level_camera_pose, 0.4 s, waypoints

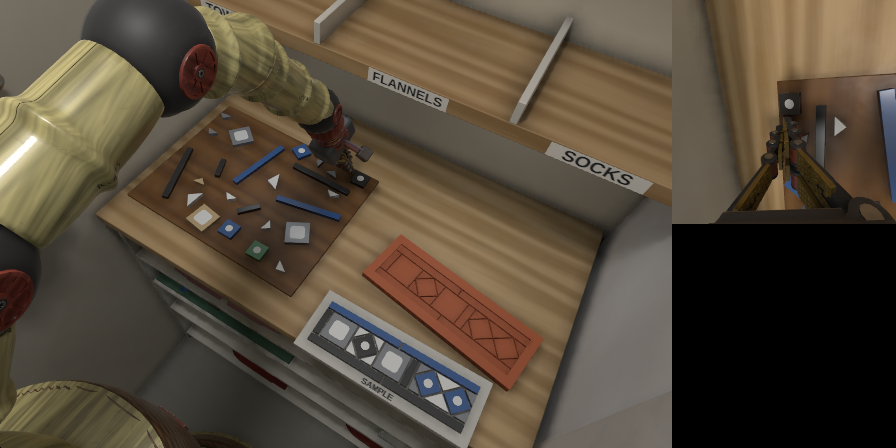R 50 798 708, 23 90 36, -49 43 -76, 0. Base. Camera 845, 3 83 56, 100 -3 0
R512700427523590536451543424000 B500500500

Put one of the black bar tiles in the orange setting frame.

R492699449528585544453552428000
